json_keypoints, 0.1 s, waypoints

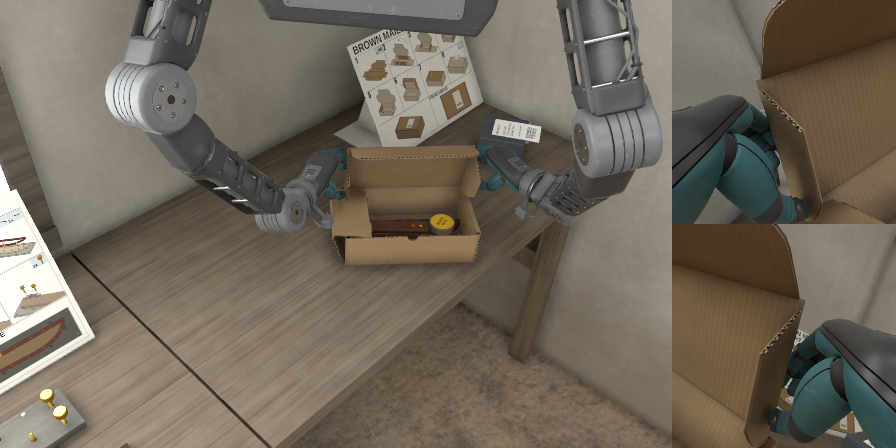R 215 -191 134, 40 62 -68, 57 41 71, 23, tips 14 30 123, 21 69 126, 4 67 125, -12 64 122. L 150 69 134, 67 -33 -67, -69 8 -72, 43, tips 16 -15 125, 21 -74 125, 4 -73 125, -12 -73 121. Base. Camera -967 -103 966, 75 13 -65, 17 -98 1
{"right": {"points": [166.9, -264.6, 215.3, 203.2, -199.4, 118.9, 227.5, -181.9, 149.5], "thumb": [14.2, 30.2, 123.1], "index": [20.7, 68.7, 125.6], "middle": [4.1, 67.4, 124.6], "ring": [-12.3, 64.3, 121.8]}, "left": {"points": [69.7, 108.5, 214.9, 127.8, 71.9, 111.5, 171.3, 66.9, 157.0], "thumb": [15.7, -15.5, 125.0], "index": [20.7, -74.3, 125.4], "middle": [4.3, -72.9, 125.0], "ring": [-12.4, -73.2, 121.3]}, "base": [0.0, 0.0, 0.000]}

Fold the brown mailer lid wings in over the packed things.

{"right": {"points": [163.5, -265.4, 206.5, 200.5, -212.4, 101.2, 228.4, -181.5, 143.1], "thumb": [15.2, 18.2, 124.1], "index": [20.7, 74.7, 125.6], "middle": [4.1, 75.4, 125.6], "ring": [-12.3, 75.3, 121.8]}, "left": {"points": [69.4, 105.6, 209.4, 125.0, 81.0, 100.3, 171.4, 65.0, 149.8], "thumb": [16.4, -11.7, 124.4], "index": [21.7, -77.7, 125.6], "middle": [4.3, -75.9, 124.9], "ring": [-12.4, -76.2, 121.3]}, "base": [-0.7, -0.4, 0.000]}
